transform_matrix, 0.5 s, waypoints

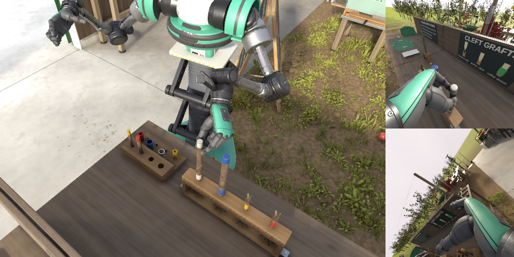R 490 -270 424, 35 94 4, 93 -34 -10, 96, tips 15 -12 123, 21 106 124, 4 106 125, -13 107 122, -28 104 102. L 627 322 261, 51 -34 -79, -54 -84 2, 6, tips 16 -31 124, 16 -59 126, 7 -45 63, -10 -43 56, -22 -41 51. Base. Camera 1144 567 953, -61 -32 -73, -47 88 0
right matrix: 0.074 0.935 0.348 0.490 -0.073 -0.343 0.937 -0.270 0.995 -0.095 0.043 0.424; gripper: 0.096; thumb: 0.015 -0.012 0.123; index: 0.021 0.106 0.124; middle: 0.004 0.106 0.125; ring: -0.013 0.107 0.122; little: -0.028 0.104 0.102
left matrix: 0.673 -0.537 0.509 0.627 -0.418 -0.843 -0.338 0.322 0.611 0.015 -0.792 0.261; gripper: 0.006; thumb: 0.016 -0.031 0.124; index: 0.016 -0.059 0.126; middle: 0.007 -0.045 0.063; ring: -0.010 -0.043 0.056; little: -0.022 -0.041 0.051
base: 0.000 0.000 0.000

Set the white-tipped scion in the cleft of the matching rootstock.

right matrix: 0.074 0.934 0.348 0.490 -0.073 -0.343 0.936 -0.270 0.995 -0.095 0.043 0.424
left matrix: 0.677 -0.534 0.507 0.627 -0.423 -0.845 -0.326 0.322 0.602 0.006 -0.798 0.261; gripper: 0.013; thumb: 0.016 -0.025 0.125; index: 0.016 -0.065 0.126; middle: 0.007 -0.045 0.064; little: -0.021 -0.041 0.051
